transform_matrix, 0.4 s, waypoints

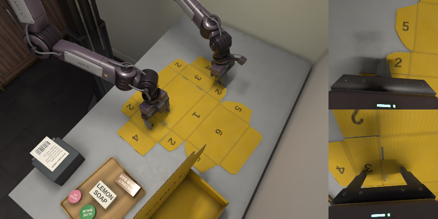R 470 -120 16, 21 0 -98, 0 100 0, 100. L 575 201 18, 35 0 -94, -1 -100 0, 0. Base. Camera 760 -434 834, -32 38 -87, 76 65 1
right matrix: -0.977 -0.003 0.214 0.470 -0.003 1.000 0.001 -0.120 -0.214 0.000 -0.977 0.016; gripper: 0.100
left matrix: 0.938 -0.013 0.346 0.575 -0.013 -1.000 -0.002 0.201 0.346 -0.003 -0.938 0.018; gripper: 0.000
base: 0.000 0.000 0.000

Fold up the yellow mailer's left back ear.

right matrix: -0.978 -0.005 0.209 0.468 -0.005 1.000 0.000 -0.120 -0.209 -0.001 -0.978 0.006
left matrix: 0.938 -0.018 0.347 0.575 -0.016 -1.000 -0.009 0.177 0.347 0.003 -0.938 0.058
base: 0.000 0.000 -0.001
